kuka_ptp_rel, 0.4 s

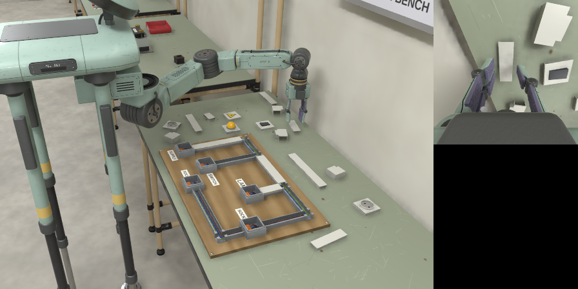R joints -40 99 86 73 -97 -96 66, 837 32 46, 0 0 -100, -99 17 0, 42. Torso joints 611. Base. Camera 50 -1383 876, 26 81 -52, 95 -31 0

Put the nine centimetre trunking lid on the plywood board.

PTP_REL {A1 -0.31, A2 -1.95, A3 0.76, A4 1.16, A5 1.59, A6 1.34, A7 -0.60}
